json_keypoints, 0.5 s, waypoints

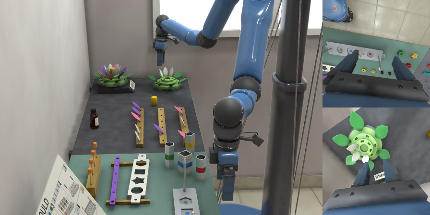R 404 -585 974, 6 -1 -100, 26 97 0, 38. L 255 698 1029, 0 0 -100, 0 100 0, 94. Base. Camera 446 1746 1729, -2 -92 -40, -100 2 -1
{"right": {"points": [396.7, -583.8, 1093.5, 396.6, -613.3, 973.6, 411.7, -557.1, 973.8]}, "left": {"points": [255.3, 698.4, 1149.0, 255.3, 755.5, 1029.0, 255.3, 641.5, 1028.9]}, "base": [0.0, 0.0, 0.000]}

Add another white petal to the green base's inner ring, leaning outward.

{"right": {"points": [368.7, -384.7, 1097.5, 371.8, -414.0, 977.6, 381.0, -356.5, 977.9]}, "left": {"points": [255.3, 698.9, 1148.6, 255.3, 755.9, 1028.6, 255.3, 641.9, 1028.6]}}
